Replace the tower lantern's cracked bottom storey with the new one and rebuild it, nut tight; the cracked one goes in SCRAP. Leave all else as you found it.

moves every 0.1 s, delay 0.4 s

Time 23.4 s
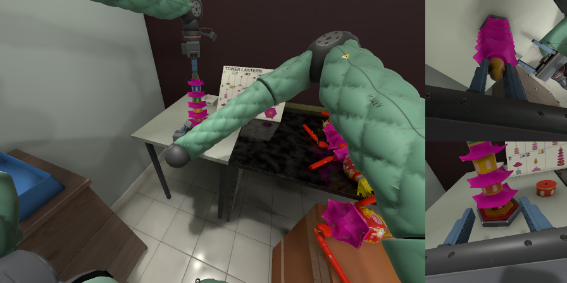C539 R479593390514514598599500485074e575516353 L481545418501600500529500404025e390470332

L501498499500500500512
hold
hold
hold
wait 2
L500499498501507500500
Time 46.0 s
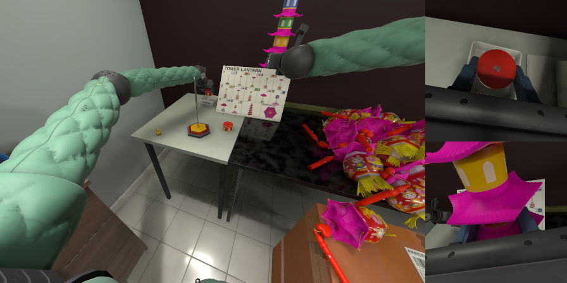C539 R565529420507514599600500493052e659489291 L493599514529574560590500457055e413542372

L499520499
L499514499
L499510498
L499504498
hold
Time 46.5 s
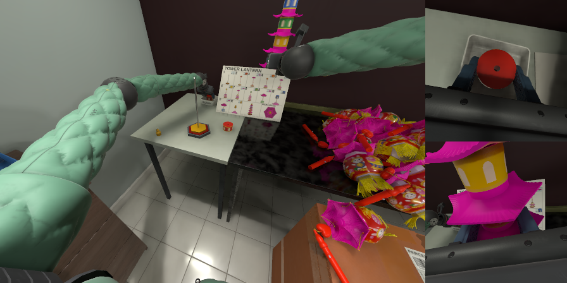C539 R565529420507514599600500493052e659489291 L494610516529574560590500457055e416548373

hold
L500498499500500500512
hold
hold
hold
L499493498
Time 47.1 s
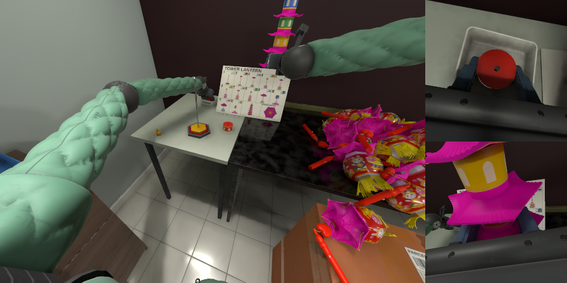C539 R565529420507514599600500493052e659489291 L494614516529574560590500457055e417550373

L499486497
L498474496e508495502
L497462495e505487500
L497453493e503485500
L497448489500499500500e499481498
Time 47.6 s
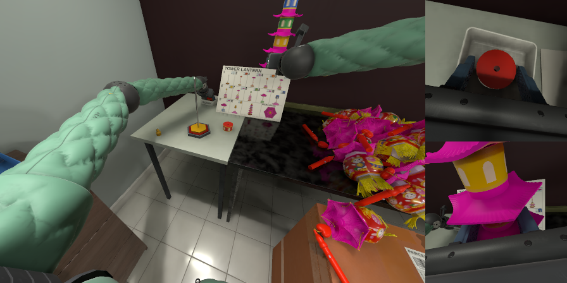C539 R565529420507514599600500493052e659489291 L494612516529574560590500457067e416549373

L496449483500497500500e494477496
L493451477500495500500e488474493
L491455473500495500500e485473491
L491457471499495500500
L492456467499494500500
